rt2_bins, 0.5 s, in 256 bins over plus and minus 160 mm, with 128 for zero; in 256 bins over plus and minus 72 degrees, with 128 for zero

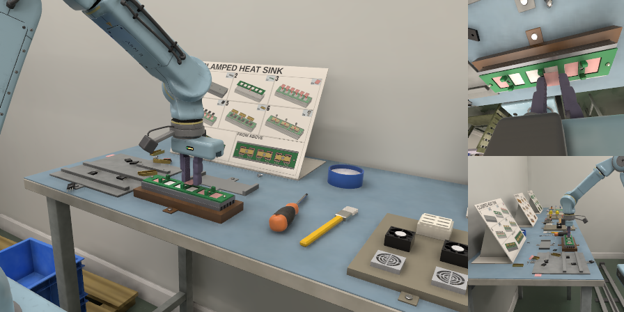R 457 -132 56, 0 0 -100, -1 -100 0, 19. Base. Camera -156 -639 335, 81 52 -28, 54 -84 2

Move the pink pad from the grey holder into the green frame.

0 128 128 121 127 129 129 201 128 128 128
